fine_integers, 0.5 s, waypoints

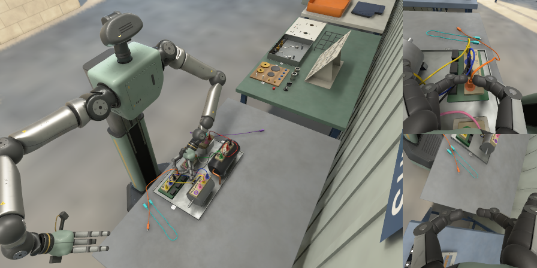R 373 -613 322, 24 52 -82, 80 36 47, 22, tips 0 -20 129, 23 103 129, 0 19 131, -23 102 129. L 340 -96 68, -7 -87 -49, -100 9 -2, 7, tips 0 14 129, 23 -103 129, 0 -11 130, -23 -103 129. Base. Camera 905 -640 1247, -38 54 -75, 84 55 -4
37313,-61337,32246,-14776,-25492,-9294,2159,0,-2021,12909,2303,10282,12903,0,1908,13095,-2303,10232,12949,33976,-9564,6802,14855,-16491,8929,700,0,1368,12869,2303,-10271,12885,0,-1102,13030,-2303,-10267,12916,0,0,0

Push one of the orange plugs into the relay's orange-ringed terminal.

37313,-61318,32222,-14778,-25496,-9290,2170,0,-2029,12903,2303,10285,12916,0,1917,13088,-2303,10253,12947,33966,-9562,6781,14854,-16490,8927,0,0,793,12896,2303,-10287,12938,0,-86,13084,-2303,-10257,12928,2,0,1
